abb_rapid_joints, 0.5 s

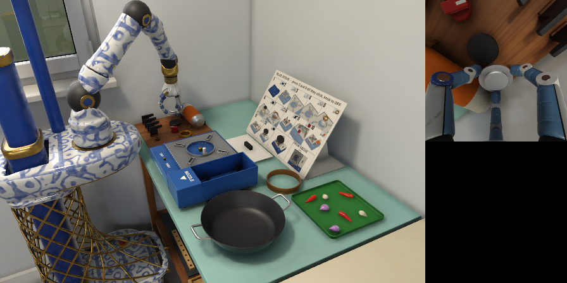R joints -8 40 30 108 -25 36 -54, 441 259 67, 0 10 -100, -28 96 9, 53, tips 0 -35 146, 30 17 146, -30 17 146. Torso joints 524. Base. Camera 54 -1198 738, 32 81 -50, 92 -39 -5
MoveAbsJ [-8.0,39.6,30.4,108.2,-25.1,35.6,-54.2], vmax, fine, tool0;
g_MoveTo 52.9;
Set_thumb [0.0,-35.0,146.2];
Set_index [29.8,17.0,146.2];
Set_middle [-29.6,16.7,146.4];
Set_torso [524.2];
Set_base [0.0,0.0,0.0];

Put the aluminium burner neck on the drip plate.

MoveAbsJ [10.1,22.2,28.6,121.9,-12.4,35.7,-50.0], vmax, fine, tool0;
g_MoveTo 38.2;
Set_thumb [0.0,-27.5,144.3];
Set_index [18.5,10.6,142.6];
Set_middle [-18.9,11.0,143.1];
Set_base [0.1,0.0,0.0];
